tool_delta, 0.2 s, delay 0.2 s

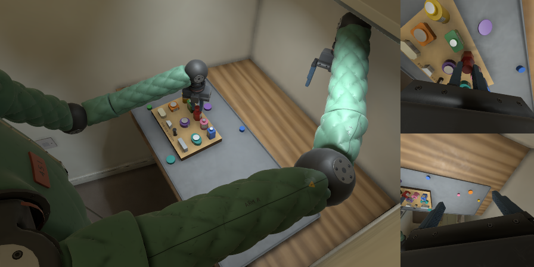R 411 718 678, -11 96 -25, 85 -3 -52, 110. L -21 977 820, 0 100 0, 98 0 -21, 23. Camera 1085, -1 82 57, 100 1 0

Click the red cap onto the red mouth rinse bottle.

R500500500 L500500509500500500477
